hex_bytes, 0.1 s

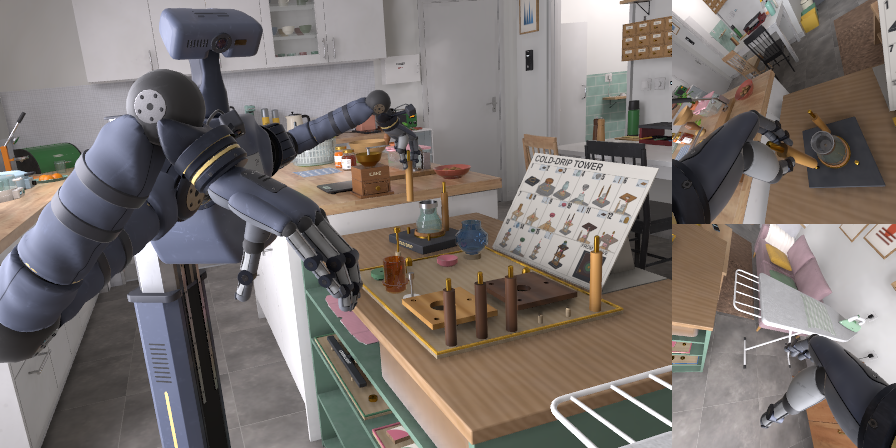R -60 197 524, 0 100 0, 97 0 -25, 96, tips 15 -12 123, 21 106 124, 4 106 125, -13 107 122, -28 104 102. L 201 242 1658, 0 100 0, -70 0 -71, 14, tips 15 -33 124, 24 -62 125, 6 -62 125, -11 -42 56, -22 -42 51. Base. Camera 496, -2 24 97, 100 9 0

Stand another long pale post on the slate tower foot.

8008008008008008000008008008008008008008008008008008008008008008007B27E08E68037FC7EAFEE800800800800800800800800800800800800800800800800800800
